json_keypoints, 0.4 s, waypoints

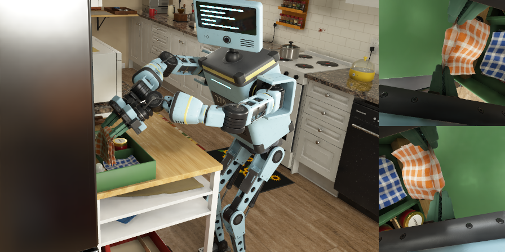R 762 63 197, 79 10 -60, 60 -1 80, 3. L 765 160 198, 80 -12 -59, -60 1 -80, 3. Base. Camera 1272 1506 848, -49 -78 -39, -86 51 6
{"right": {"points": [666.3, 51.2, 269.1, 754.7, 63.4, 188.1, 768.5, 63.1, 206.3]}, "left": {"points": [669.1, 174.4, 268.9, 757.8, 159.9, 188.6, 771.4, 159.8, 206.9]}, "base": [0.0, 0.0, 0.000]}

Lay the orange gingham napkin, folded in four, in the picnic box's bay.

{"right": {"points": [674.8, 51.0, 216.7, 766.5, 63.0, 139.4, 779.0, 62.8, 157.3]}, "left": {"points": [678.3, 174.6, 217.0, 770.0, 159.8, 140.3, 782.3, 159.8, 158.0]}, "base": [0.0, 0.1, 0.000]}
